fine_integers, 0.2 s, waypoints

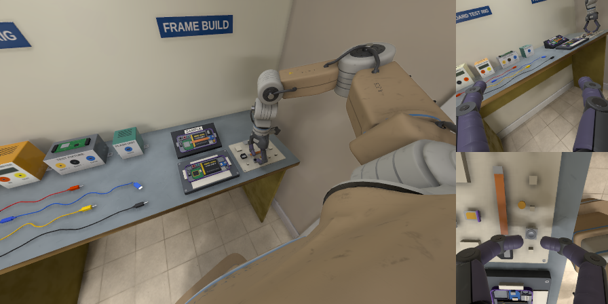R 361 -404 849, 0 -1 -100, -97 26 0, 21, tips 0 -19 130, 0 18 131. L 171 483 980, 72 -70 -7, -69 -68 -25, 126, tips 0 75 146, 0 -74 147. Base. Head -37 45. Camera 87 -48 1331, 56 -42 -71, -60 -80 0
36072,-40431,84874,19078,-24931,105,2085,0,-1912,13035,0,1833,13105,17094,48314,97992,18064,-10207,18705,12610,0,7457,14601,0,-7410,14652,0,0,0,-6471,7940

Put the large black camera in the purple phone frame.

36097,-40465,84571,18962,-25005,102,2067,0,-1905,13035,0,1821,13112,17071,48301,98004,18058,-10218,18716,12610,0,7458,14600,0,-7410,14652,10,4,3,-6446,7940
